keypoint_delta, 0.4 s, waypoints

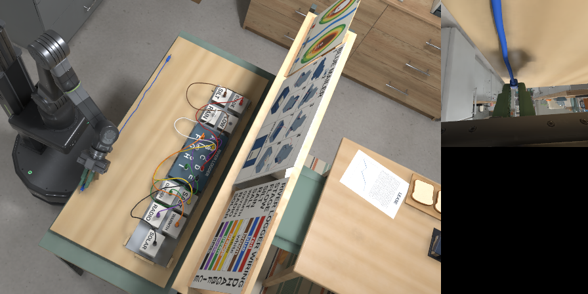R -274 1622 533, -35 58 -74, 91 1 -42, 11. Base. Camera 1667, 14 90 40, 99 -16 0

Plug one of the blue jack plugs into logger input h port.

R562365483507558573482558573 B500500500
